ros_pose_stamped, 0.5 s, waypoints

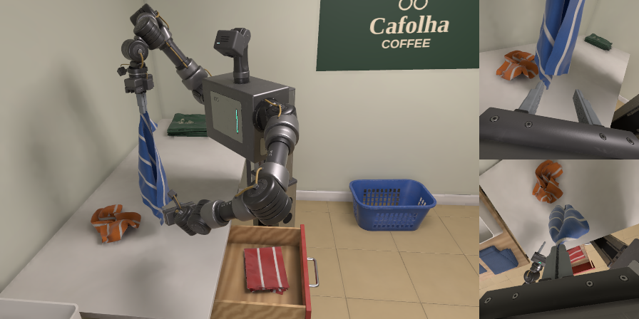R 426 -103 1342, 5 2 -100, -81 -59 -5, 2. L 437 73 1003, -13 -93 -34, -99 14 0, 54. Base. Camera 806 1058 1723, -50 -73 -46, -81 58 -4
right_pose: {position: {x: 0.4258, y: -0.1028, z: 1.3416}, orientation: {x: -0.891, y: 0.453, z: -0.017, w: 0.019}}
right_gripper: {position: 0.0020}
left_pose: {position: {x: 0.4373, y: 0.0725, z: 1.0031}, orientation: {x: 0.539, y: -0.618, z: 0.376, w: 0.432}}
left_gripper: {position: 0.0545}
base: {forward: 0.0000, left: 0.0000, turn_left: 0.000}

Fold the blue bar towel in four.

right_pose: {position: {x: 0.4262, y: -0.1027, z: 1.3421}, orientation: {x: -0.928, y: 0.373, z: -0.012, w: 0.013}}
right_gripper: {position: 0.0000}
left_pose: {position: {x: 0.4372, y: 0.0752, z: 0.9995}, orientation: {x: 0.531, y: -0.620, z: 0.377, w: 0.438}}
base: {forward: -0.0001, left: 0.0000, turn_left: 0.000}
